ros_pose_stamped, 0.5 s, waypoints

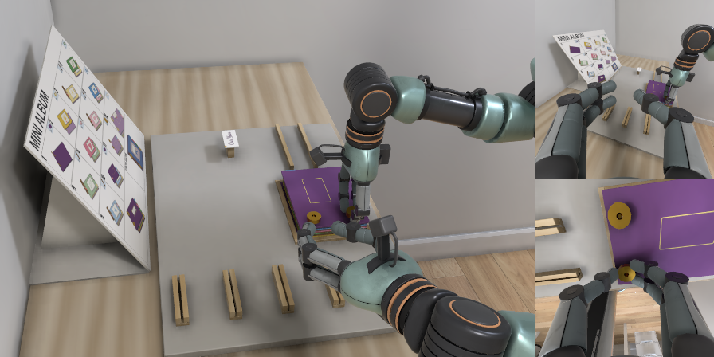R 341 -217 862, -1 -2 -100, -7 -100 2, 14, tips 0 -16 144, 12 15 146, -12 16 146. L 474 41 1045, 28 -94 -20, -96 -29 0, 23, tips 0 21 145, 12 -20 146, -12 -19 146. Base. Camera 669 601 1554, -17 -79 -59, -98 19 3
right_pose: {position: {x: 0.3408, y: -0.2168, z: 0.8620}, orientation: {x: 0.999, y: -0.035, z: -0.005, w: 0.012}}
right_gripper: {position: 0.0141}
right_thumb: {thumb_x: 0.0000, thumb_y: -0.0160, thumb_z: 0.1443}
right_index: {index_x: 0.0115, index_y: 0.0148, index_z: 0.1456}
right_middle: {middle_x: -0.0115, middle_y: 0.0156, middle_z: 0.1463}
left_pose: {position: {x: 0.4740, y: 0.0407, z: 1.0451}, orientation: {x: 0.621, y: -0.461, z: 0.508, w: 0.379}}
left_gripper: {position: 0.0231}
left_thumb: {thumb_x: 0.0000, thumb_y: 0.0208, thumb_z: 0.1448}
left_index: {index_x: 0.0115, index_y: -0.0196, index_z: 0.1463}
left_middle: {middle_x: -0.0115, middle_y: -0.0193, middle_z: 0.1462}
base: {forward: 0.0000, left: 0.0000, turn_left: 0.000}

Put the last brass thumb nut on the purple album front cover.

right_pose: {position: {x: 0.3431, y: -0.2186, z: 0.8610}, orientation: {x: 0.830, y: -0.557, z: -0.008, w: 0.010}}
right_gripper: {position: 0.0006}
right_thumb: {thumb_x: 0.0000, thumb_y: -0.0087, thumb_z: 0.1416}
right_index: {index_x: 0.0115, index_y: 0.0098, index_z: 0.1440}
right_middle: {middle_x: -0.0115, middle_y: 0.0076, middle_z: 0.1433}
left_pose: {position: {x: 0.4746, y: 0.0405, z: 1.0448}, orientation: {x: 0.622, y: -0.460, z: 0.508, w: 0.379}}
left_gripper: {position: 0.0232}
left_thumb: {thumb_x: 0.0000, thumb_y: 0.0209, thumb_z: 0.1448}
left_index: {index_x: 0.0115, index_y: -0.0197, index_z: 0.1462}
left_middle: {middle_x: -0.0115, middle_y: -0.0194, middle_z: 0.1461}
base: {forward: -0.0002, left: -0.0004, turn_left: 0.000}
